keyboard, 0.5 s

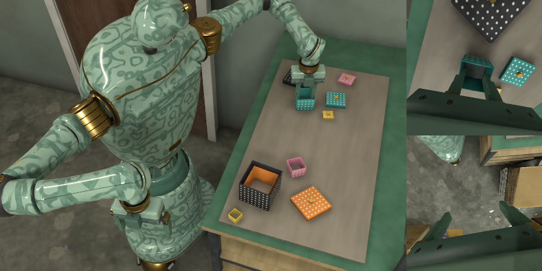R -208 930 532, 0 100 0, 98 0 -21, 110. L 295 1062 1128, 2 100 0, 100 -2 -6, 40. Camera 1121, -5 74 67, 100 7 0

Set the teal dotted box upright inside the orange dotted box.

R> f1 L> a6 r46 s36 e2 z3
